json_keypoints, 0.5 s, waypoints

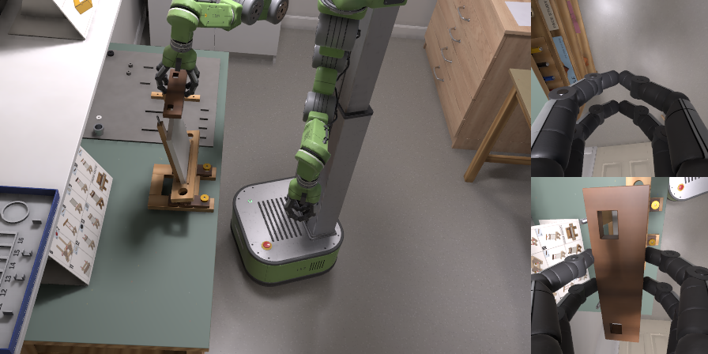R 532 146 442, 9 -3 -100, -94 31 -10, 45, tips 18 -30 146, 18 31 146, -18 31 146, -18 -30 146. L 240 503 206, 0 0 -100, -88 47 0, 0, tips 19 6 146, 18 -7 146, -18 -7 146, -18 6 146. Base. Camera 787 1432 1579, -27 -60 -76, -95 30 10
{"right": {"points": [520.7, 149.4, 561.1, 562.6, 135.6, 444.9, 501.3, 156.1, 438.5], "thumb": [18.2, -30.2, 146.0], "index": [18.4, 30.8, 146.4], "middle": [-18.4, 31.1, 146.4], "ring": [-18.4, -29.9, 146.0]}, "left": {"points": [240.9, 502.9, 325.9, 231.7, 507.4, 206.0, 249.3, 498.0, 205.9], "thumb": [18.8, 5.5, 145.8], "index": [18.4, -7.4, 146.3], "middle": [-18.4, -6.8, 145.9], "ring": [-18.4, 6.2, 146.0]}, "base": [0.0, 0.0, 0.000]}

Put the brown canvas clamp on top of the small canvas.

{"right": {"points": [558.6, 139.0, 549.1, 591.4, 128.3, 431.5, 544.0, 143.7, 427.5], "thumb": [18.2, -5.5, 137.5], "index": [17.4, -5.2, 131.4], "middle": [-19.4, -4.9, 132.4], "ring": [-19.4, 4.1, 133.0]}, "left": {"points": [240.7, 502.1, 326.2, 231.5, 506.7, 206.2, 249.1, 497.3, 206.2], "thumb": [18.8, 2.8, 144.4], "index": [18.4, -3.8, 144.5], "middle": [-18.4, -3.6, 144.0], "ring": [-18.4, 2.8, 144.4]}, "base": [-0.1, 0.1, 0.000]}
